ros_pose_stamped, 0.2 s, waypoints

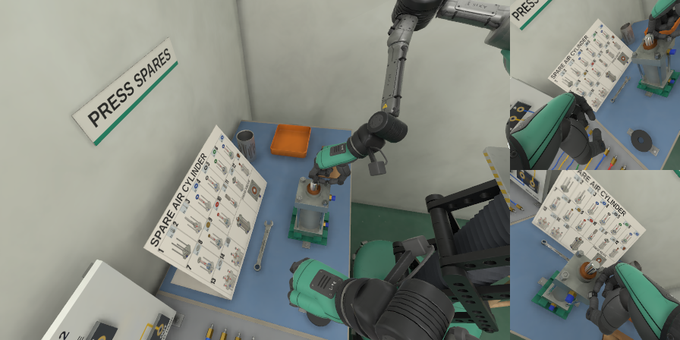R 445 2 182, -1 0 -100, 100 0 -1, 1, tips 18 34 106, 19 57 108, 7 43 72, -10 40 64, -21 40 58. L 450 309 235, 1 -1 -100, -91 42 -1, 8, tips 18 -31 107, 18 -63 108, 6 -44 74, -10 -40 66, -22 -39 59. Base. Camera 475 453 729, 25 -63 -74, -96 -26 -10
right_pose: {position: {x: 0.4453, y: 0.0020, z: 0.1819}, orientation: {x: -0.707, y: -0.707, z: 0.003, w: 0.005}}
right_gripper: {position: 0.0014}
right_thumb: {thumb_x: 0.0178, thumb_y: 0.0341, thumb_z: 0.1057}
right_index: {index_x: 0.0194, index_y: 0.0575, index_z: 0.1080}
right_middle: {middle_x: 0.0067, middle_y: 0.0435, middle_z: 0.0716}
right_ring: {ring_x: -0.0098, ring_y: 0.0402, ring_z: 0.0641}
right_little: {little_x: -0.0211, little_y: 0.0395, little_z: 0.0576}
left_pose: {position: {x: 0.4496, y: 0.3085, z: 0.2345}, orientation: {x: -0.537, y: 0.844, z: -0.006, w: 0.001}}
left_gripper: {position: 0.0078}
left_thumb: {thumb_x: 0.0180, thumb_y: -0.0307, thumb_z: 0.1067}
left_index: {index_x: 0.0180, index_y: -0.0632, index_z: 0.1077}
left_middle: {middle_x: 0.0065, middle_y: -0.0438, middle_z: 0.0742}
left_ring: {ring_x: -0.0101, ring_y: -0.0404, ring_z: 0.0658}
left_little: {little_x: -0.0218, little_y: -0.0394, little_z: 0.0593}
base: {forward: 0.0000, left: 0.0000, turn_left: 0.000}

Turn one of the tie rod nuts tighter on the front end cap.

right_pose: {position: {x: 0.4445, y: 0.0024, z: 0.1816}, orientation: {x: -0.743, y: -0.670, z: 0.003, w: 0.005}}
right_gripper: {position: 0.0000}
right_thumb: {thumb_x: 0.0207, thumb_y: 0.0571, thumb_z: 0.0912}
right_index: {index_x: 0.0233, index_y: 0.0355, index_z: 0.0915}
right_middle: {middle_x: 0.0067, middle_y: 0.0435, middle_z: 0.0688}
right_ring: {ring_x: -0.0098, ring_y: 0.0402, ring_z: 0.0612}
right_little: {little_x: -0.0208, little_y: 0.0395, little_z: 0.0555}
left_pose: {position: {x: 0.4493, y: 0.3087, z: 0.2347}, orientation: {x: -0.537, y: 0.844, z: -0.006, w: 0.001}}
left_gripper: {position: 0.0082}
left_thumb: {thumb_x: 0.0186, thumb_y: -0.0301, thumb_z: 0.1066}
left_index: {index_x: 0.0180, index_y: -0.0639, index_z: 0.1076}
left_middle: {middle_x: 0.0064, middle_y: -0.0440, middle_z: 0.0742}
left_ring: {ring_x: -0.0102, ring_y: -0.0404, ring_z: 0.0659}
left_little: {little_x: -0.0216, little_y: -0.0394, little_z: 0.0593}
base: {forward: 0.0000, left: -0.0001, turn_left: 0.000}
